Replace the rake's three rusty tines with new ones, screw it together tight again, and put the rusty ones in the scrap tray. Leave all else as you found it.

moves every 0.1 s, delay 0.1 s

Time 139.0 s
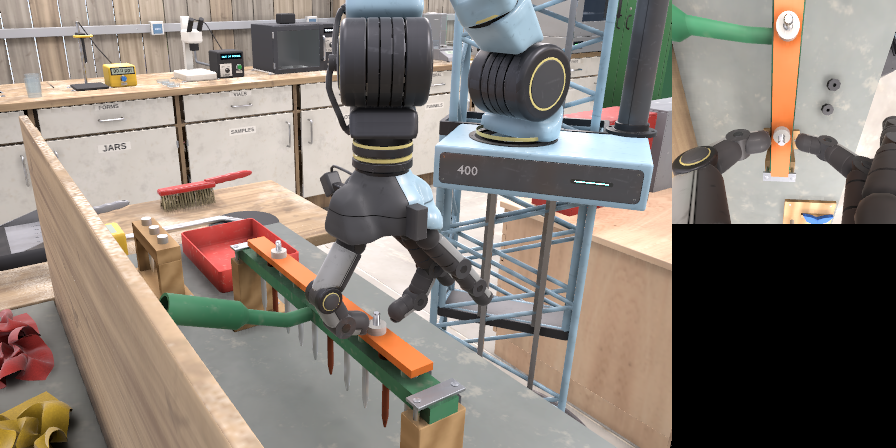C521 R511587398500600500585500552027t500472658i530624658m500523660r470624657e520442484

Rt500504500m500495500
Rm500495500
Rt500504499m500495500
Rt500504499m500495500
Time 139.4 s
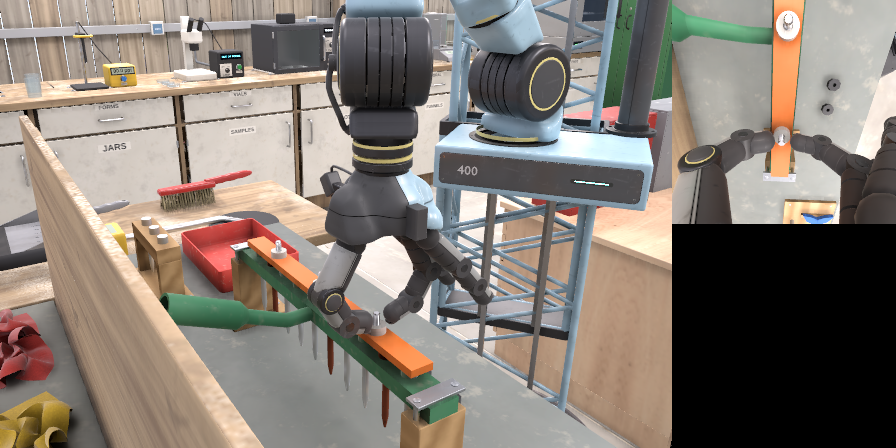C521 R511587398500600500585500552017t500477658i530625657m500517660r470625657e520442484

Rt500501499m500499500
Ri500498501m500497498r500499501
Rt500503498i500494505m500494496r500493506
Ri500493506m500493496
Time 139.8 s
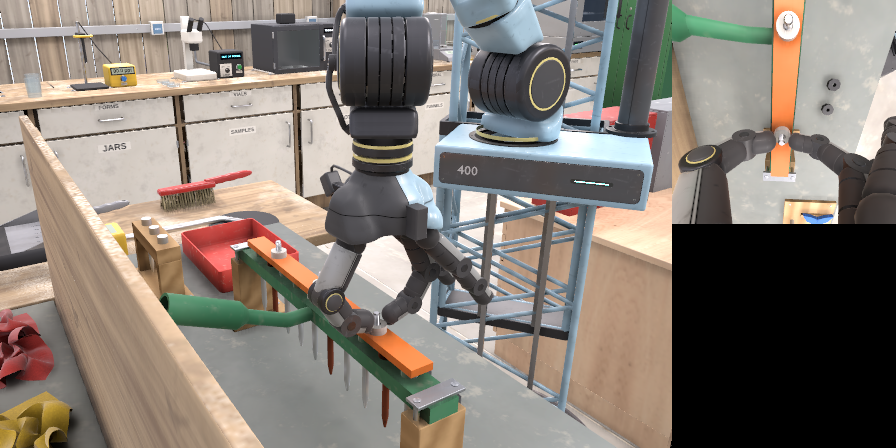C521 R511587398500600500585500552014t500478658i530624657m500516661r470625657e520442485

Rt500505498i500492506m500492497r500492506
Ri500492506r500492506
Ri500492506r500492506
Ri500492505r500492505
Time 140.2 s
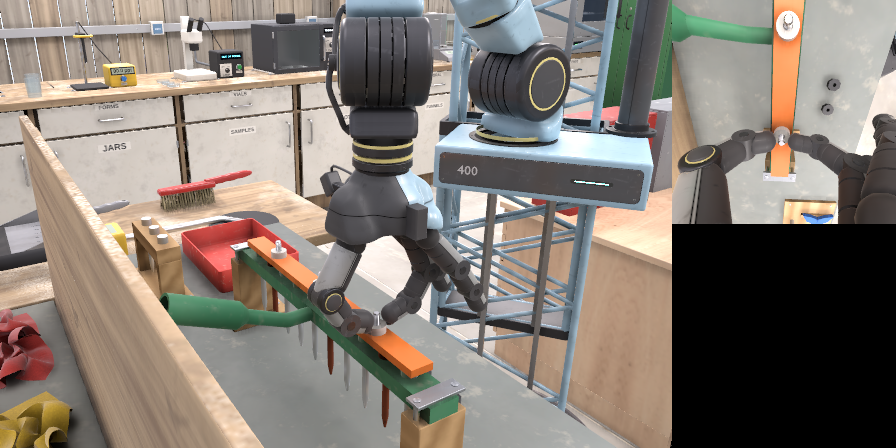C521 R511587398500600500585500552014t500478658i530615665m500515660r470615664e520442485

Ri500492505r500492505
R500497500i500492505m500492496r500492505
R500490500i500492505r500492505
R500482500i500492504r500492504
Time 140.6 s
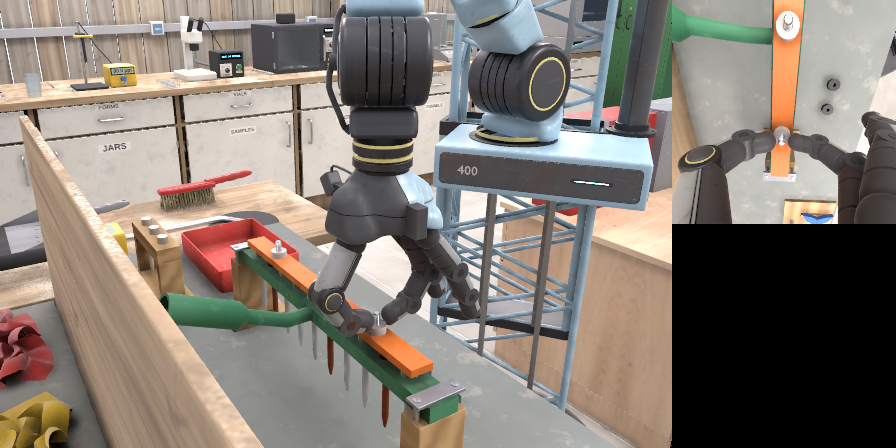C521 R511587398500600500585500552014t500478659i530605671m500515661r470606671e520442485

R500479500
R500479500i500495502r500495502
R500479500
R506478501
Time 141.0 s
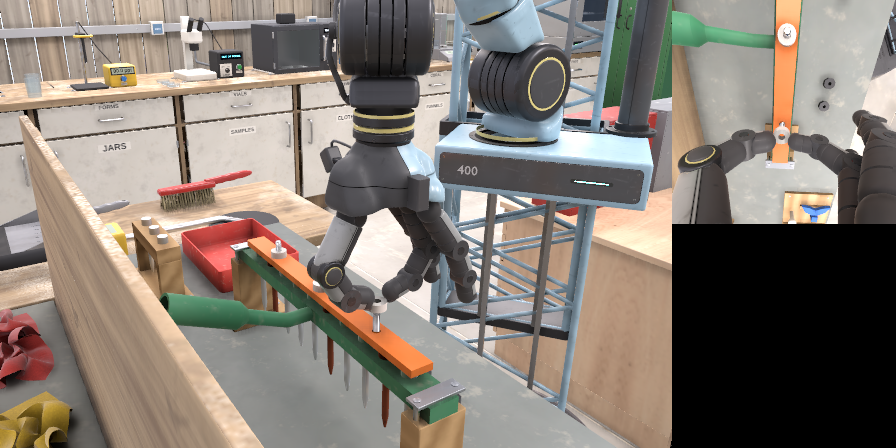C521 R511579398500600500585500552014t500478659i530597675m500515661r470597675e523438488

R519480503
R533484504
R546490506
R552495507
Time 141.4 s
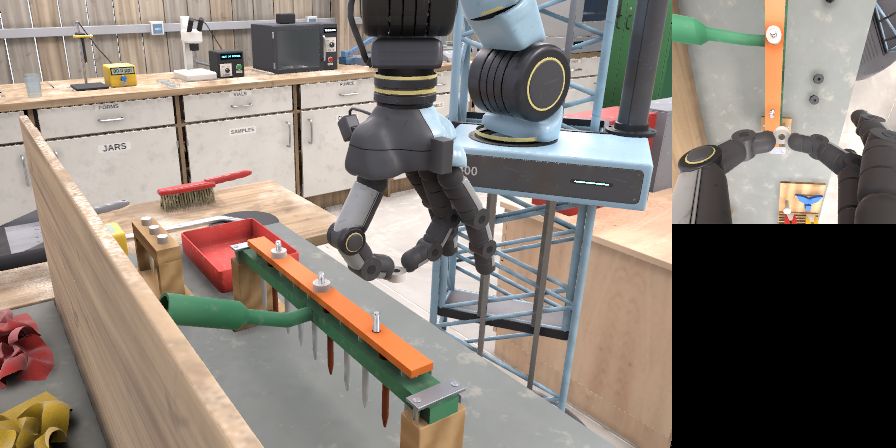C521 R518571399500600499585500552014t500478659i530596676m500515661r470596676e529434492

R555499507
R554506507
R551516507
R544527506
